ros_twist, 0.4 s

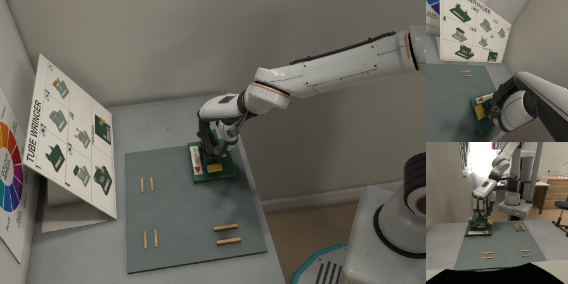R 572 29 114, 0 0 -100, 96 -29 0, 15, tips 22 49 176, 35 84 178, 8 87 178, -15 61 80, -31 59 72. Base. Camera 251 733 934, 30 -63 -72, -91 -41 -2

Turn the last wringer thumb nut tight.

twist: {linear: {x: 0.007, y: 0.002, z: 0.002}, angular: {x: 0.00, y: -0.01, z: -1.23}}
gripper: {position: 0.000}
thumb: {thumb_x: -0.002, thumb_y: -0.006, thumb_z: 0.002}
index: {index_x: 0.000, index_y: 0.003, index_z: -0.001}
middle: {middle_x: 0.001, middle_y: 0.003, middle_z: 0.001}
ring: {ring_x: 0.000, ring_y: 0.000, ring_z: 0.000}
little: {little_x: 0.000, little_y: 0.000, little_z: 0.000}
cmd_vel: {linear: {x: 0.000, y: 0.000}, angular: {z: 0.000}}
